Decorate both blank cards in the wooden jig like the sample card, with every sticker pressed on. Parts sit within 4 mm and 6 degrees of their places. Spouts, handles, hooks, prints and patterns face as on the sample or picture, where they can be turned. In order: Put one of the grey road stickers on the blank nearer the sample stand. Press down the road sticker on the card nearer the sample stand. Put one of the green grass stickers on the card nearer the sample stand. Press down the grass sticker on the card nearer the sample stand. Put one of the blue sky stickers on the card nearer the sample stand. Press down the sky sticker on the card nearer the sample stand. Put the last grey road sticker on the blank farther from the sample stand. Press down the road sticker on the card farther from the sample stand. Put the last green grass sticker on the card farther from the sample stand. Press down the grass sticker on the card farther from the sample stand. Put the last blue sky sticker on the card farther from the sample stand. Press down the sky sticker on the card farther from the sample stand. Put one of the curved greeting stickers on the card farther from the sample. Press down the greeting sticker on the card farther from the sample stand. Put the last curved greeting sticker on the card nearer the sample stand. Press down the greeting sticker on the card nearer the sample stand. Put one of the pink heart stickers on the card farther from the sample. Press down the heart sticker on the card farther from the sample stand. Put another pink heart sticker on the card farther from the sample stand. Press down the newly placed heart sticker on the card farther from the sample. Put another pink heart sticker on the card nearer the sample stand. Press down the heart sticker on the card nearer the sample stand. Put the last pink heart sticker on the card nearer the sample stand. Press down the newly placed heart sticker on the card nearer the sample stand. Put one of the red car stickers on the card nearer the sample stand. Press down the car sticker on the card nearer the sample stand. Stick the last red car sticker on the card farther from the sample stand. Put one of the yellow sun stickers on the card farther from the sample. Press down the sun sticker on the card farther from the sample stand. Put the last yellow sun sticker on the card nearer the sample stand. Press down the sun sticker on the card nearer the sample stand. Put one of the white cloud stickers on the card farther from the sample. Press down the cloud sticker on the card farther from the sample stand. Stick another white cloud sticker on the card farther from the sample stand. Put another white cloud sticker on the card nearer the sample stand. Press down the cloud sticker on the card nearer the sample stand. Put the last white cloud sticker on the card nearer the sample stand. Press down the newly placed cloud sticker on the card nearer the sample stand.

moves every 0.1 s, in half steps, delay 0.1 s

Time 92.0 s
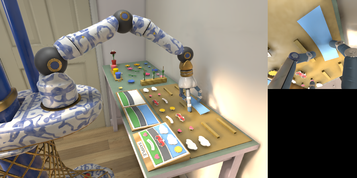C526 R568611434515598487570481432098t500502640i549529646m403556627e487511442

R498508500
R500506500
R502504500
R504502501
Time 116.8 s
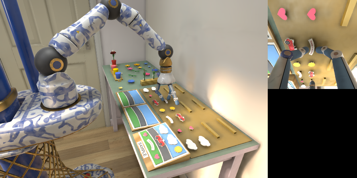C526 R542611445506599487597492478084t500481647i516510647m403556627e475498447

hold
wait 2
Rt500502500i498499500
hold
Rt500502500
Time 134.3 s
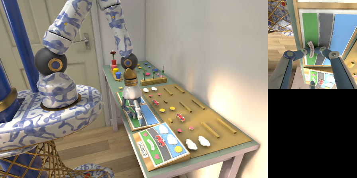C526 R497612411505599487597492479079t500485647i513508648m403556627e463475429

Ri501500500
hold
Ri501500500
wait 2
Rt500497499i502501499
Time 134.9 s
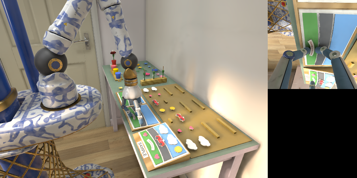C526 R497612411505599487597492479080t500484647i515509648m403556627e463475429

R500498500500500502500
R498490500497500510500
R496484499493500519500
R492490497492500527500
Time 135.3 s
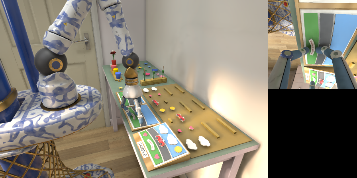C526 R497610411501599485598496479083t500482646i516510647m403556627e463475430

R491500495492500529500
R492514497493500519500
R496520499497500508500e517524521
R498514500
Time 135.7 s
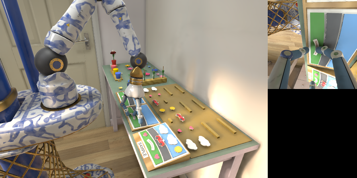C526 R495611411485597480597510479083t500481646i515509646m403556627e465479435

Ri504502502
Ri508504505
Ri509505505
Ri510506505
Ri512507505
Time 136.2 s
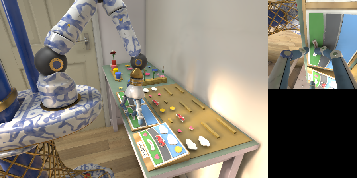C526 R495612411485597481597511479081t500481646i513508644m403556627e466481436

Ri514508506
Ri515509506
R498500500498504500500i516510506
R498488500498508498500i517511506
R506476511499516494500i517511505
R516470529497526490500i513508504
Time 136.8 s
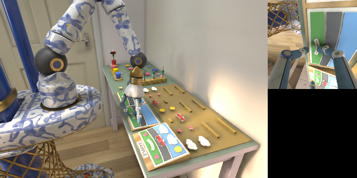C526 R495610411485597481596510475089t500481646i523514649m403556627e465480436

R528474547496532487500i498498500
R536484560496534487500i489493497
R541494565498534488500i487492496
R543500567498534488500
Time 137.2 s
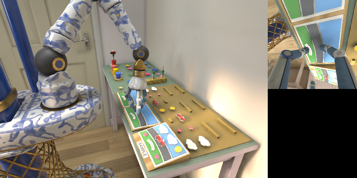C526 R501605421489598481588501453089t500482646i523514649m403556627e459479441

R542502569498534488500
R544502569496534487500
R544502569498534486500i499499500
R544502569498534486500
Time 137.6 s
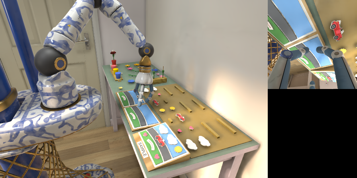C526 R510606435493598481574492433085t500481646i517510647m403556627e458485450

R543502567498534486500
R545502567498534488500
R545502567498532488500
R544504569498532486500
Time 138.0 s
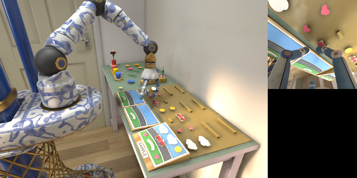C526 R519606450497598480554484417084t500481646i517510647m403556627e457494459

R543506567496534485500
R541508563496534485500
R535512552498534488500
R523516536498534486500
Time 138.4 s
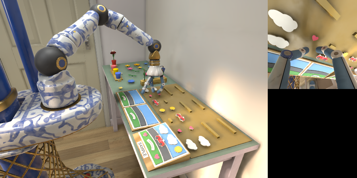C526 R528607463501597477530478407084t500481646i517510647m403556627e457505466

R513516518499526490500
R505508509501512494500
hold
hold
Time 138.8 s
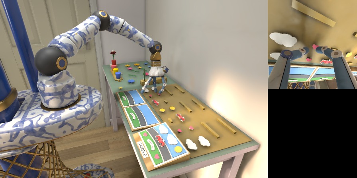C526 R531610467503597476515476404084t500481646i517510647m403556627e458511469

hold
Rt500517496i510506499
hold
Rt500514497i511506500
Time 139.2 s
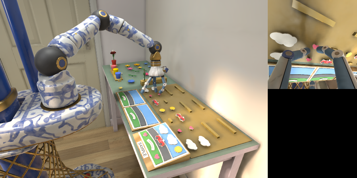C526 R531610467504597476515476404081t500490645i521512646m403556627e458511469

Ri508505501
hold
Rt500501500i503502500
hold
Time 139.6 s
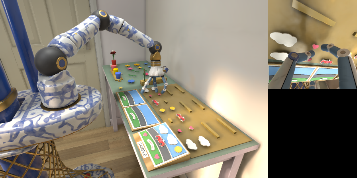C526 R531610467504597476515476404083t500499643i530518647m403556627e458511469

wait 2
R500514498500502500500t500499500
R498524498
R498522498
R500512498
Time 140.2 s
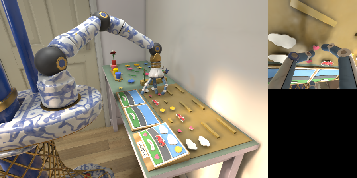C526 R531612467503597476514476404083t500499643i531518647m403556627e458512469

R500506500
hold
R500500500
hold
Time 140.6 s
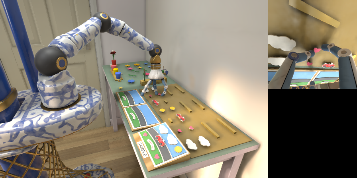C526 R531614467503597476514476404084t500498643i531518647m403556627e459513469

hold
R500500500
Ri499499500
hold
hold
Ri499499500
Ri499499500
Ri499499500
Ri499499500
Ri498499500
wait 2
Ri498499500
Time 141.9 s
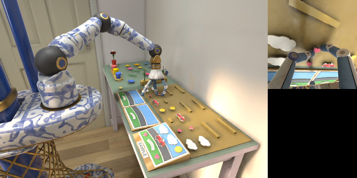C526 R531614467503597476514476404081t500498643i528516647m403556627e459513469

hold
hold
Ri498500500
hold
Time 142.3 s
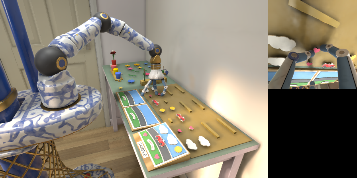C526 R531614467503597476514476404081t500498643i527516647m403556627e459513469

hold
Ri498499500
hold
hold
